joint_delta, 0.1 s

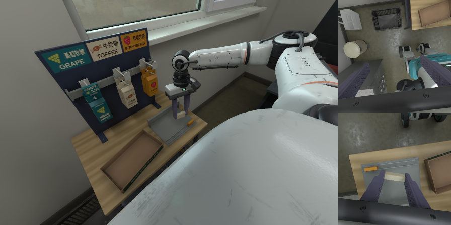R joints 97 72 -109 104 -87 81 -133, 398 -389 157, -10 3 -99, 30 95 0, 48. L joints 8 147 35 90 -24 115 -148, 257 270 626, 0 0 -100, 0 -100 0, 128. Torso joints 390. Base. Head -44 47. Camera 128 -55 619, 50 -47 -73, -69 -72 0

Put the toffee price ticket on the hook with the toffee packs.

R553478504498549530755498 L500500500499500500500500 B500500500
